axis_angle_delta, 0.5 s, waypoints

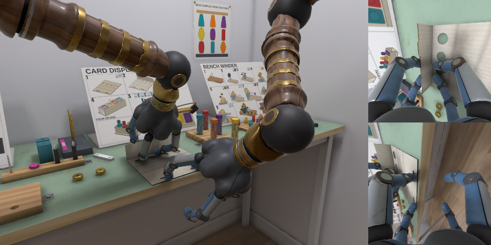R 403 67 -18, 73 18 -66, -62 59 -52, 108, tips 0 -64 179, 63 0 179, 0 63 179, -65 -2 179. L 593 94 30, 57 -1 -82, -58 -72 -39, 39, tips 0 26 177, 32 0 179, -1 -32 179, -29 -3 178. Base. Camera -33 361 283, 82 -51 -25, -53 -85 -2

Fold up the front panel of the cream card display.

right position: 0.1 -0.1 -0.9; rotation: -0.07 1.00 -0.02 2.4; gripper: 9.3; thumb: 0.0 0.7 0.0; index: 0.0 0.0 0.0; middle: 0.0 0.0 0.0; ring: 0.9 1.1 -0.1
left position: -3.2 0.1 -0.6; rotation: 0.12 0.99 0.01 7.3; gripper: 4.9; thumb: 0.0 1.3 0.5; index: -0.2 0.0 -0.1; middle: 0.0 0.4 -0.2; ring: -0.7 0.5 0.3
base: 0.0 0.0 0.0
